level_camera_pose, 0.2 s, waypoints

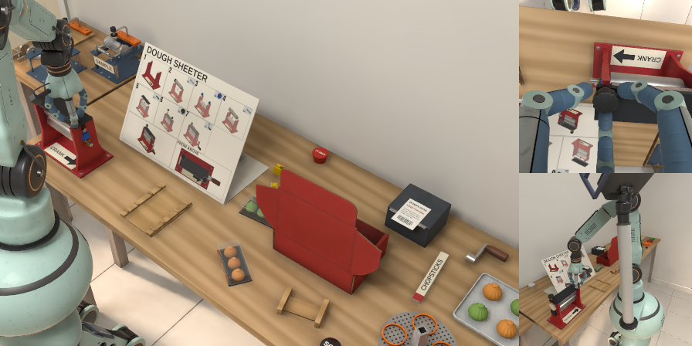R -499 1045 1326, -1 100 1, -42 -1 91, 33, tips 0 -25 146, 21 12 146, -22 12 147. Base. Camera 2076, 0 69 73, 100 0 0
R375761582499600501458499591033t500500500i500500500m500500500 B500500500

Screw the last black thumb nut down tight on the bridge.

R375761582500600501421499562034
